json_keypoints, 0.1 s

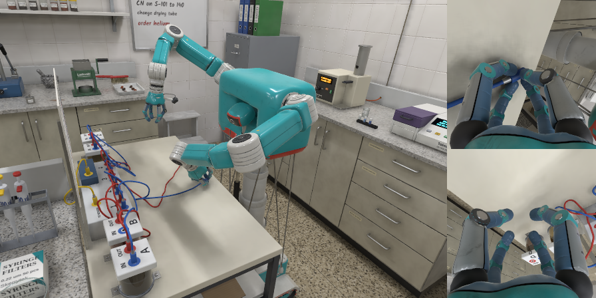R 423 -235 190, 11 -9 -99, 99 13 10, 34, tips 0 -24 123, 24 0 123, 0 24 123, -24 0 124. L 309 72 18, -59 -26 -77, -24 -85 47, 8, tips 0 6 122, 17 0 121, 0 -15 121, -8 0 123. Base. Camera 760 979 649, -45 -78 -44, -87 49 4
{"right": {"points": [409.7, -224.9, 308.8, 395.8, -238.6, 187.3, 449.3, -231.7, 192.5], "thumb": [0.0, -23.8, 122.8], "index": [23.8, 0.0, 123.1], "middle": [0.0, 23.9, 123.2], "ring": [-24.0, 0.0, 123.5]}, "left": {"points": [379.8, 102.3, 109.5, 305.7, 59.7, 24.1, 312.3, 83.6, 11.0], "thumb": [0.0, 6.4, 122.0], "index": [16.9, 0.0, 121.5], "middle": [0.0, -15.1, 120.8], "ring": [-7.7, 0.0, 122.6]}, "base": [0.0, 0.0, 0.000]}

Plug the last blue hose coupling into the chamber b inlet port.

{"right": {"points": [410.1, -224.9, 308.6, 396.0, -238.8, 187.1, 449.7, -231.8, 192.3], "thumb": [0.0, -24.2, 123.3], "index": [24.3, 0.0, 123.2], "middle": [0.0, 24.2, 123.1], "ring": [-23.7, 0.0, 123.4]}, "left": {"points": [378.9, 103.3, 110.3, 305.8, 64.3, 22.9, 310.6, 81.3, 13.6], "thumb": [0.0, -0.6, 118.1], "index": [5.9, 0.0, 116.5], "middle": [1.0, -7.1, 116.8], "ring": [6.3, 0.0, 114.6]}, "base": [0.1, 0.0, 0.000]}
